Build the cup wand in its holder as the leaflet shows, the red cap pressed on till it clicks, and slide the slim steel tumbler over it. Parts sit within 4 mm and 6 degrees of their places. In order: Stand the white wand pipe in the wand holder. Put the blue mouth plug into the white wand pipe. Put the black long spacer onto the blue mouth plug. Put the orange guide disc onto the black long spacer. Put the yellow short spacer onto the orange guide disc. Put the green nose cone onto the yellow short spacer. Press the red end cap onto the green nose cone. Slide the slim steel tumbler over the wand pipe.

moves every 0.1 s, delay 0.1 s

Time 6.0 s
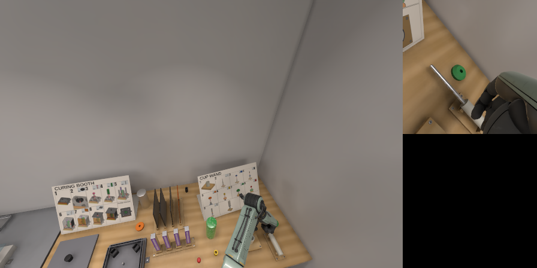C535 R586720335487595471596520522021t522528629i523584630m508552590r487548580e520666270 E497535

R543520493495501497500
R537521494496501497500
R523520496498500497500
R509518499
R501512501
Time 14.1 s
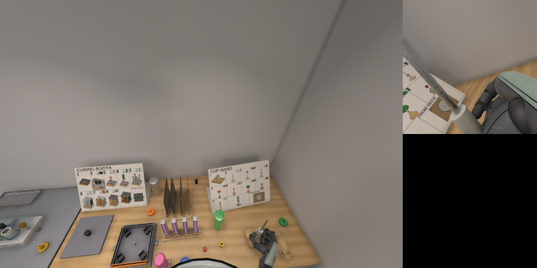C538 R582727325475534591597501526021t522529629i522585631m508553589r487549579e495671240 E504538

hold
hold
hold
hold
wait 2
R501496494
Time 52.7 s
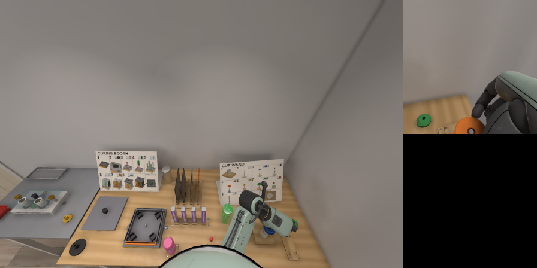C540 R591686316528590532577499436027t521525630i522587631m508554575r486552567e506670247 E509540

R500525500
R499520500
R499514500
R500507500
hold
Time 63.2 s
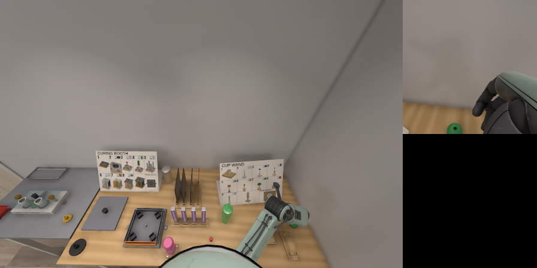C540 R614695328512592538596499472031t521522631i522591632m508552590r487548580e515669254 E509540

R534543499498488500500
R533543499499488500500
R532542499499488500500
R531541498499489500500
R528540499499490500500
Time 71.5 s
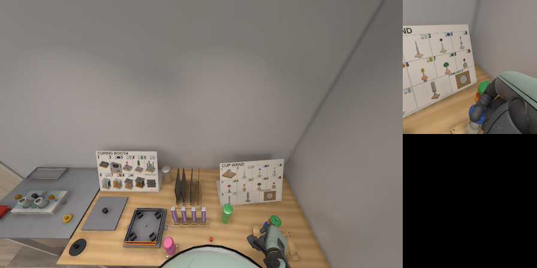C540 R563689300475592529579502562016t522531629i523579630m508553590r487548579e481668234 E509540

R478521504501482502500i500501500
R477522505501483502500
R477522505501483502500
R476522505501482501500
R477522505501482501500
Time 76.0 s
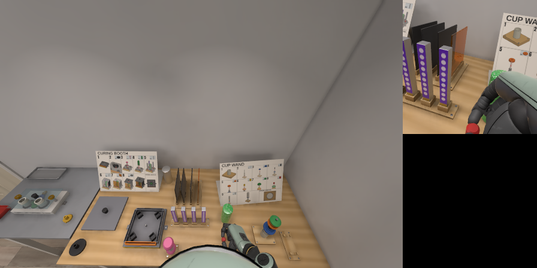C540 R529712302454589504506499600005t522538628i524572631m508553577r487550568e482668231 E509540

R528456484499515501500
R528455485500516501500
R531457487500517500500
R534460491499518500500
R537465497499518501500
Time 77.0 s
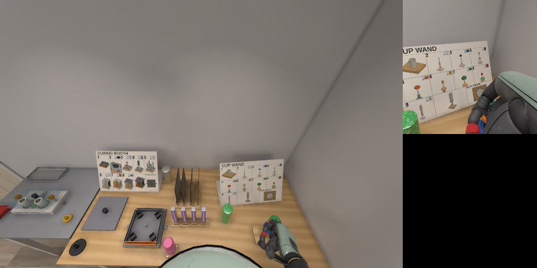C540 R570677301466588533569500572006t522538628i524572631m508554576r487551568e499670242 E509540

R541507530500517499500
R537509529501515499500
R529508524501512498500
R520506516500509498500
R511503509500506499500
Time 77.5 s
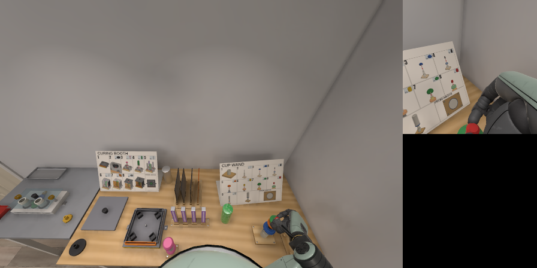C540 R588680315475588540585500553006t522538628i524572631m508554576r487551568e508670244 E509540

hold
hold
hold
R500501500
R500502500501500499500
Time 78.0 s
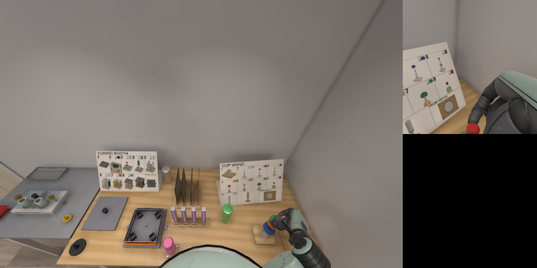C540 R590681316476588541586499551006t522538628i524572631m508554576r487551568e508670244 E509540

R500504500501500497500
R500507500501500496500
R500508501
R500508501
R500508500
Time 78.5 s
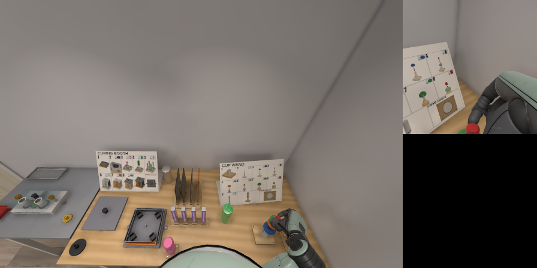C540 R590684317480588542586495552006t522538628i524572631m508554576r487551568e505670243 E509540

R500507500
R500504500
hold
hold
R500502500
R500504500t502508497i501491495m500500501
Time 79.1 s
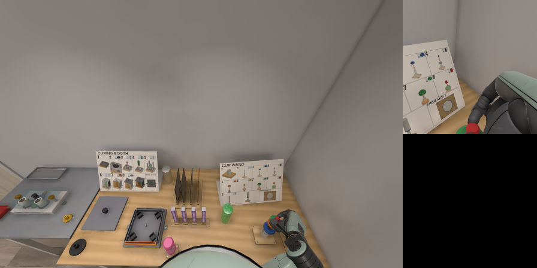C540 R590686317480588542586495551006t522538628i524572631m508554576r487551568e504670243 E509540

R500505500500500500500t502511496i502488494
R499506500
R499507500m500500499
R500507500
R500507500
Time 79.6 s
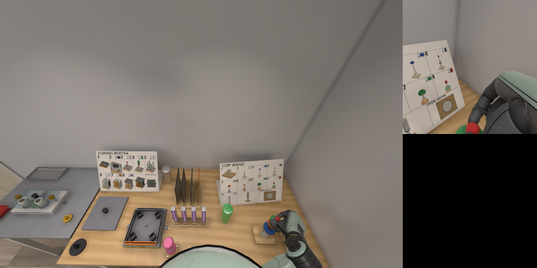C540 R590687317481588543586494551006t524538628i524572630m508554576r487551568e504670243 E509540

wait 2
R499504501t500509497i502490495
R499501501t500508498i502491496
R499498500t500507498i501492497
R499496500t500506498i501493497
hold
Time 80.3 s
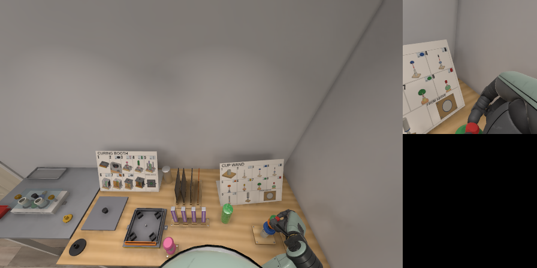C540 R590686316480589542586495551006t523538628i524572631m508554576r487551568e504670242 E509540

R500497500t500505498
Ri501494496
hold
Ri501495497
R500500500t500502499i500498499
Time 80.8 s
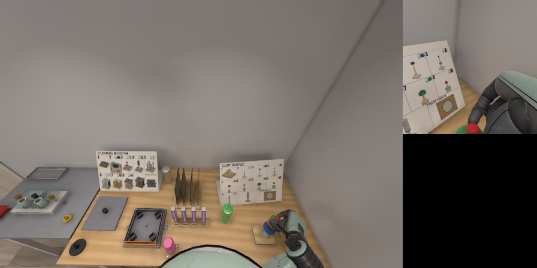C540 R590686316480588542586495551006t522538628i524572630m508554576r487551568e504670243 E509540

R500502500t500499500i500500501
Ri500501500
Rt500499500
Rt500499500i500501499
Rt500498500i500502500
Rt500494501i499507500m500499502r500499502
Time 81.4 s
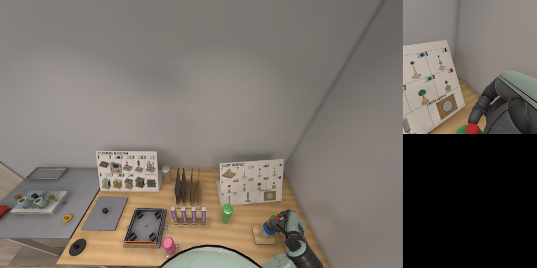C540 R590686317480588542586495551009t522536629i524574631m508554576r487551568e504670243 E509540

Rm500499507r500498506
Rt500497500m500498509r500499506
R500499499t500501500m500499509r500499507
R502494497m500500507r500499506
R501488496t500499500i499502500r500499505
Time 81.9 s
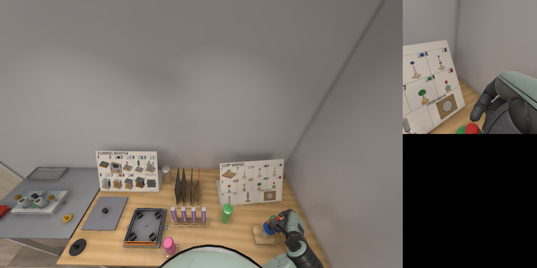C540 R590686316480588542586495552016t522531629i523580631m508552586r487549576e504670243 E509540

R493482499t500495500i499506500
R482481505500499499500t500491500i499509500
R468488515t498490505i498510505m500500501
R458496523499498499500t496489511i498509509
R454500526t497491512i498505510
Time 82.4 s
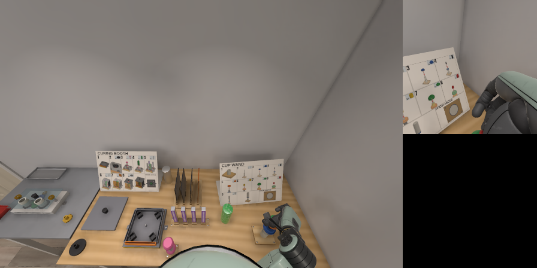C540 R578678321481589541585494553034t520520635i521593636m508552590r487549579e499670240 E509540

R454501526500498499500t497495507i499503506
R457502525t500499502i499503503
R459501524t501500500
R460501524501498500500t501500500i500501501
R460502524500498499500
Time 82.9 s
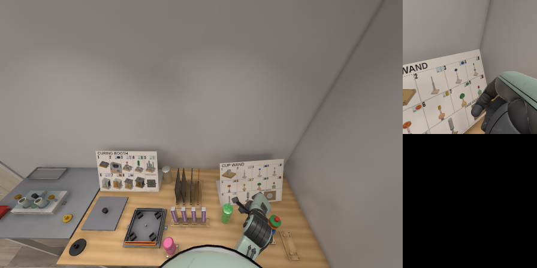C540 R556679334482590540584493554041t519515642i519598643m508552590r487549579e494670233 E509540

R460501523500498499500
R460501523
R461502523500498500500
R460503524
R459502525500498500500
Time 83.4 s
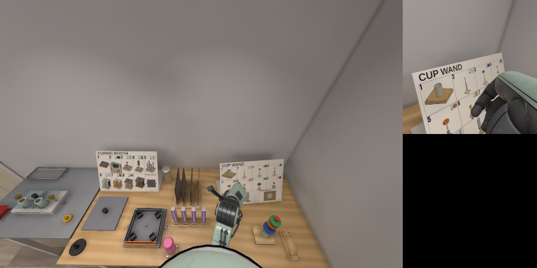C540 R534680346483590539582491556041t519515642i519597643m508552590r487549579e499669229 E509540

R457502525
R455502526500498500500
R455502526500498499500
R455502527500498499500
R455503527
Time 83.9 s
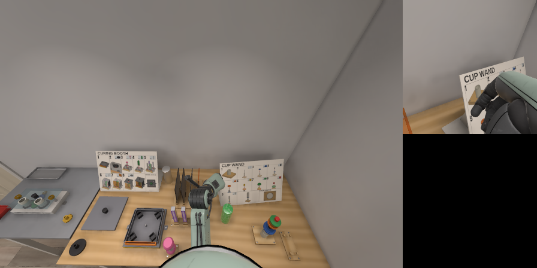C540 R510681361484591539581490558041t519515642i519597643m508552590r487549579e503670239 E509540

R455502526499498500500
R455502526499498500500
R455503526500498500500
R455505526500498499500
R455507526500498499500
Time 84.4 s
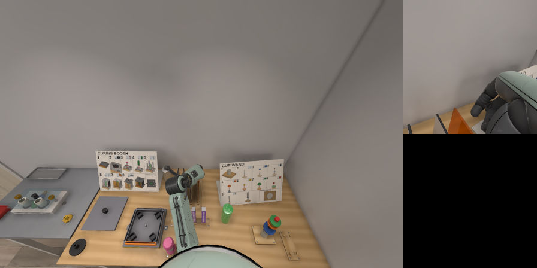C540 R485683375484591537579489560041t519515642i519597643m508552590r487549579e499670256 E509540

R455508526500498500500
R456509526500498500500
R456511526500498499500
R457512525499498499500
R457514524
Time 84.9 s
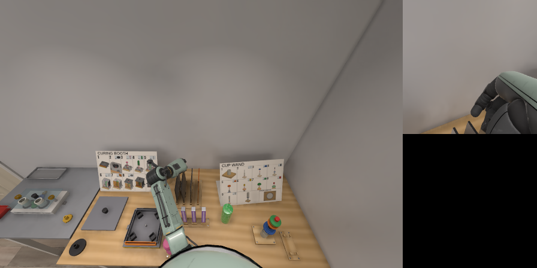C540 R458689391486592536577487563041t519515642i519597643m508552590r487549579e485663275 E509540

R459515524500498500500
R464519521
R472521517500499500500
R484520509500499500500
R495517503
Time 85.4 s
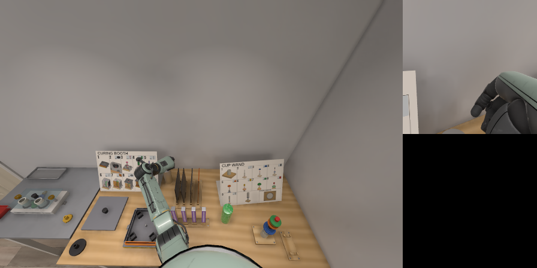C540 R441698401486593535575487565041t519515642i519597643m508552590r487549579e476657285 E509540

R501510500
hold
hold
hold
R498508506
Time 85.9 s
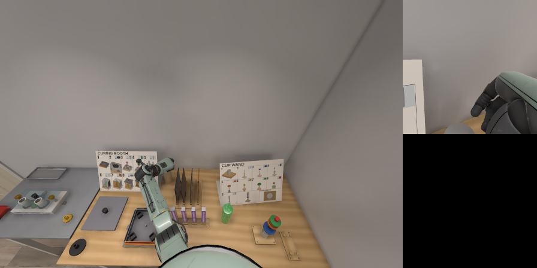C540 R440702401485593535575487565041t519515642i519597643m508552590r487549579e475656286 E509540

R497516511
R498518509
R499517503
R500515499
R500512499t500502497i500498497
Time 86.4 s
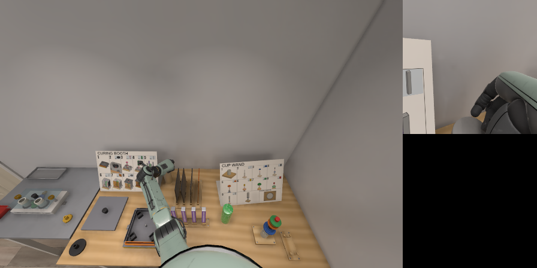C540 R439710404486593535575487565041t519515642i519597643m508552590r487549579e473654289 E509540

R500506500t502505492i502495492
Rt502505492i502496492
Rt501500500i501496492
Rt500501501i500499501
Rt500505501i500496502m500500499r500500499
Rt500510498i500493502m500500496r500500496
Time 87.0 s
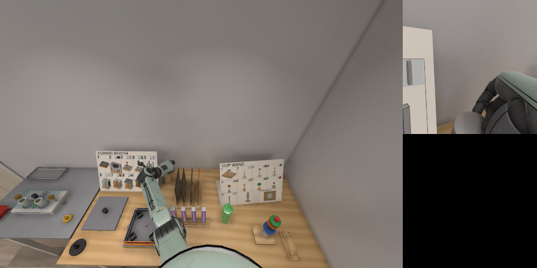C540 R439712404486593535575487565036t521518637i521593634m508552589r487549579e473654290 E509540

R500500500i501492499
R500494500t500509497i501492498m500500496r500500496
R501485500m500500496r500500497
R505471502m500500496r500500497
R511461504m500500496r500501497
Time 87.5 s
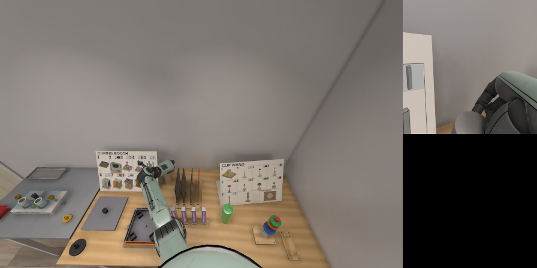C540 R440708404486593535575487565033t520520635i521592636m508552582r487549574e474654289 E509540

R517456507
R522453510m500500496r500501497
R524452512
R524452511500500499500t501508499m500501497r500501497
R524452510
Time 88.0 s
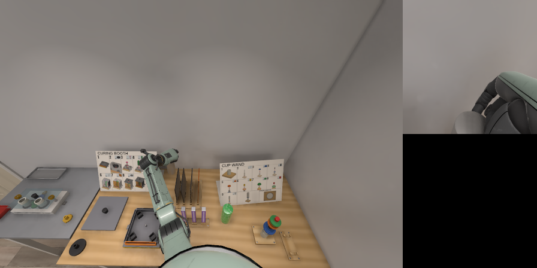C540 R449685408485592535575487565033t520520635i521592636m508552577r487550570e477654291 E509540

R526452508
R530454504
R534458499
R538463492501500500500
R541469485
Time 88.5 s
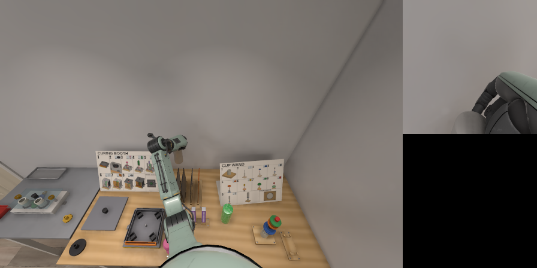C540 R465660411486593535575487565034t520520635i521592636m508553576r487551568e481652297 E509540

R543477478500500499500
R543484473
R544491469
R543496467
R542499466
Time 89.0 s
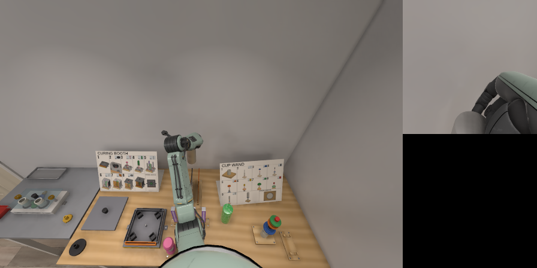C540 R488649399486592536575486565034t520520635i521592636m508553576r487551568e491657291 E509540

R542500465
R542500465
R542500465
R543500465500500499500
R542500465
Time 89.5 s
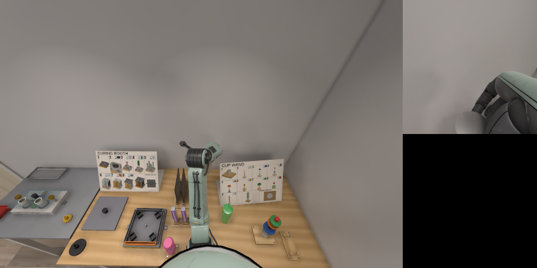C540 R511648380486592536574486565034t520520635i521592636m508553576r487551568e502664278 E509540

R542499465
R542499465
R542499465
R542499465
R541499466
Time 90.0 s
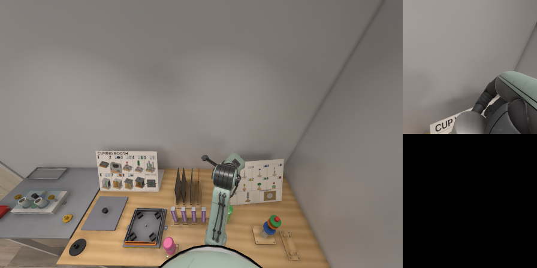C540 R537647359486592537574485565034t520520635i521592636m508553576r487551568e510668262 E509540

R540500467
R539499468
R539499468
R538499468
R538499468
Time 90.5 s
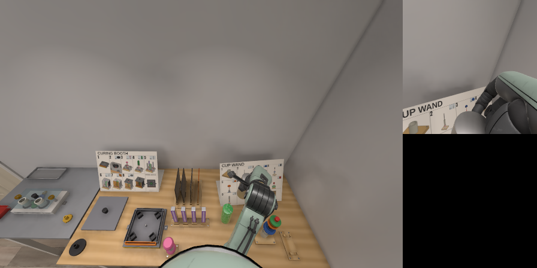C540 R557647342486592537574485565034t520520635i521592636m508553576r487551568e514669257 E509540

R539499468500500499500
R539499468
R539499468
R537499469
R532499474
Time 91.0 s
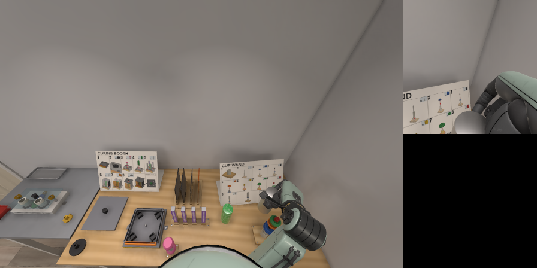C540 R578647325487592537574484566034t520520635i521592636m508553576r487551568e521668253 E509540

R523499481
R513499489
R505499495
hold
hold
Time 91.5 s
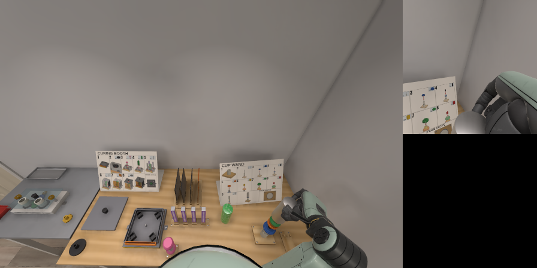C540 R589647315487592537574484565034t520520635i521592636m508553576r487551568e527667252 E509540

R501508501499500500500
R502516502498500501500
R501519502
R500517501
R499515500
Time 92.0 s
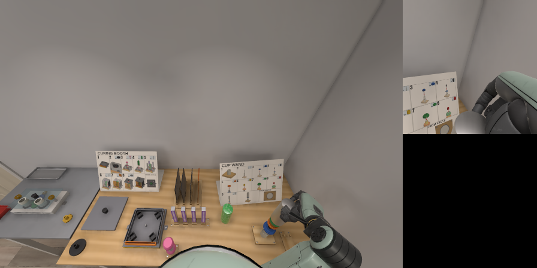C540 R590652316486593535574486566034t520520635i521592636m508553576r487551568e524668251 E509540

R499514499
R500517500
R500522500
R500526500
R500527499
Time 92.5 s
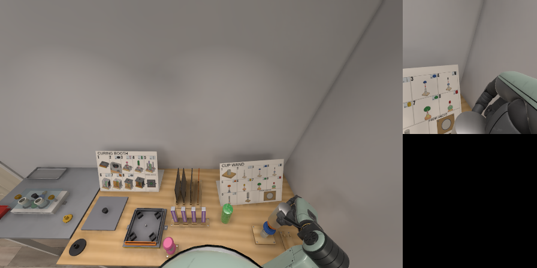C540 R590662316486593535574486566034t520520635i521592636m508553576r487551568e517669248 E509540

R500527499
R500525500
R499519500
R499513500
R500510500
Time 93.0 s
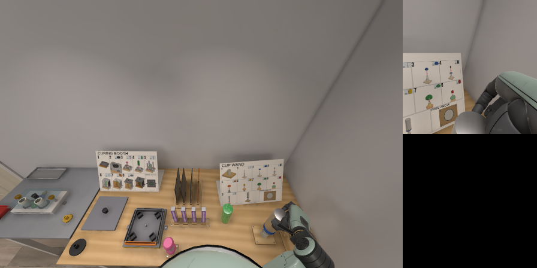C540 R590676316486592535574486566034t520520635i521592636m508553576r487551568e509670245 E509540

R500508500
hold
hold
hold
R500500500
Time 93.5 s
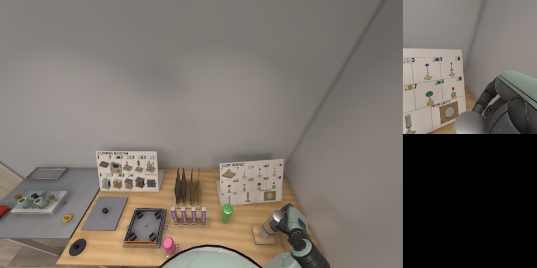C540 R590680316486593535574486566034t520520635i521592636m508553576r487551568e507670244 E509540

Rt501506499i500494499r500501500
R500501500t500502500i500498500
Rt500500501i500500501r500499500
Rt500499502i500501502r500499500
R500499499t499499502
R500495500t499500502i499501503
R500489500t499499503
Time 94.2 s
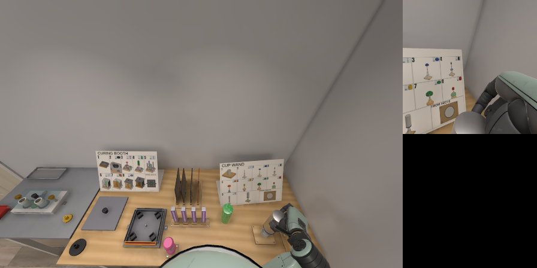C540 R590680316486593535574486566037t520518638i520594639m508553576r487550568e507670244 E509540

R502479498t499496507i499503507m500500501r500500501
R504471495t500494509i500507510m500499506r500499506
R507467492t496491507i500506507m500500507
R510467489t497490504i500511504m500500507r500499507
R510473489t501492502i500509501m500500507r500499506
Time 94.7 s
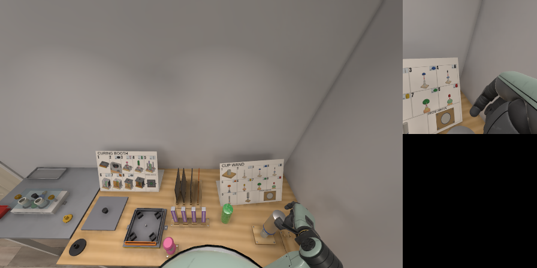C540 R591668314487592536574486566047t518511647i519601649m508553581r487549573e514670246 E509540

R507480492t503494500m500499506r500499505
R504489496t503497500
Rm500500502
Rr500500501
hold
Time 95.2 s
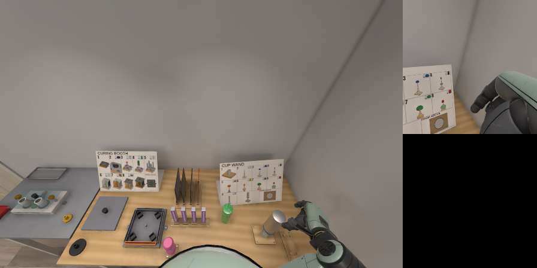C540 R595658311486593535574486566060t519502649i519610650m508552589r487548579e522669248 E509540

hold
Ri500501500
hold
hold
hold
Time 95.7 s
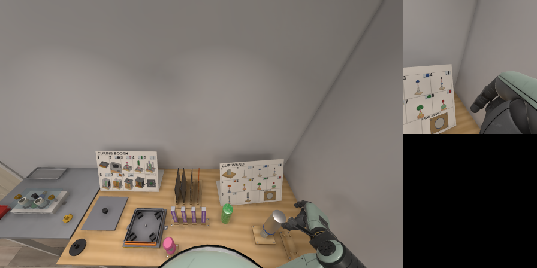C540 R595659311486593535574486566061t519502649i519611650m508552589r487548580e522669248 E509540

hold
hold
hold
hold
hold
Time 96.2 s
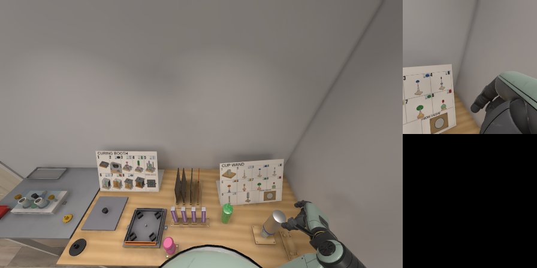C540 R595659311486593535574486566061t519502649i519611650m508552589r487548580e522669248 E509540

done
